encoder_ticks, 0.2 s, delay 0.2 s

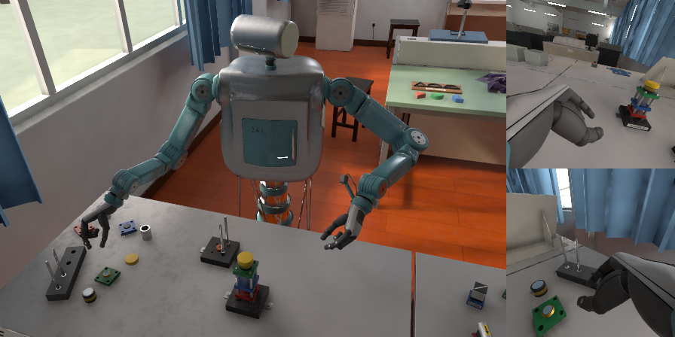R joints 15 28 13 93 6 -56 80, 560 -512 876, 64 19 -74, 29 -96 1, 13, tips 15 27 125, 15 66 125, 7 43 74. L joints 25 59 -34 112 50 -30 73, 521 215 934, 19 -76 -62, -97 -25 0, 11, tips 15 -28 124, 15 -66 125, 6 -44 74. Torso joints 315. Base. Camera 1407 166 1770, -82 -15 -55, -16 99 -4
2215,2365,2201,3103,2112,1415,2955,13,15,27,125,15,66,125,7,43,74,2336,2714,1659,3319,2622,1702,2881,11,15,-28,124,15,-66,125,6,-44,74,315,0,0,2048

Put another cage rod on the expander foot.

2432,2440,2107,2791,2159,1448,2821,13,15,27,125,15,66,125,7,43,75,2335,2714,1659,3318,2623,1703,2881,12,15,-28,124,15,-66,125,7,-44,74,315,0,0,2048
